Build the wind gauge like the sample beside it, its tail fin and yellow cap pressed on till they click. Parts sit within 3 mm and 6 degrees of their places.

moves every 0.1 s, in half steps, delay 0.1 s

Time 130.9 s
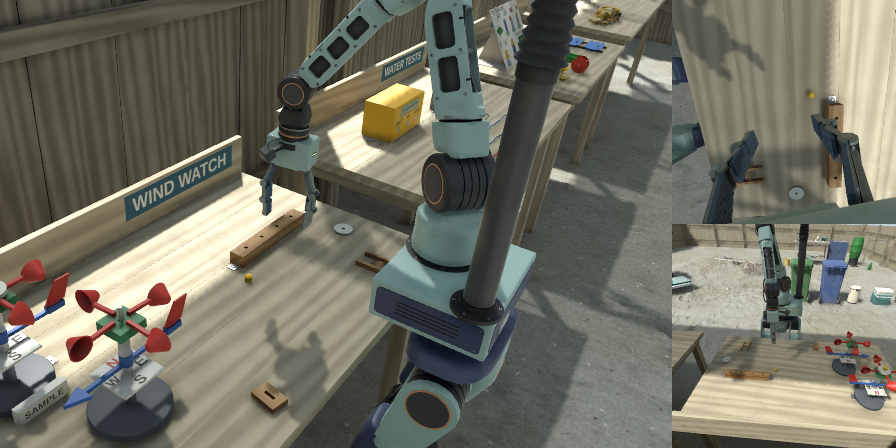C531 R496679552498600499410499544084e553544535

R555540607501546499500
R554542605503544500500
R551544605503542500500
R554548605501542499500
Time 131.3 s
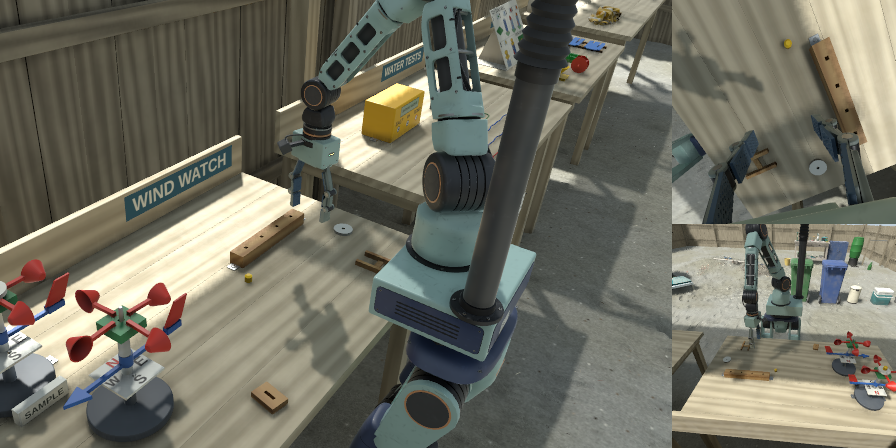C531 R507687573499600499428500569084e555548543

R554550605501538499500
R551552602501534499500
R548556599503532497500
R546560593504528499500
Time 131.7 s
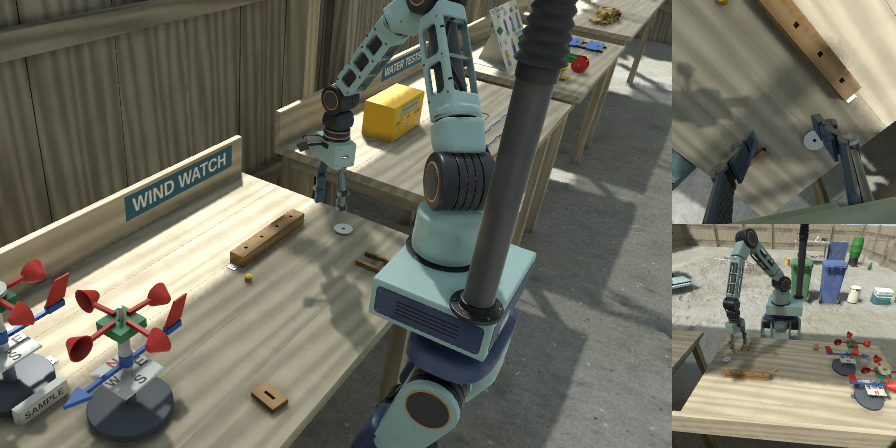C531 R518698596499600499452501588084e557558558

R539560580503522500500
R529556560503516500500
R518548538503510500500
R506536519
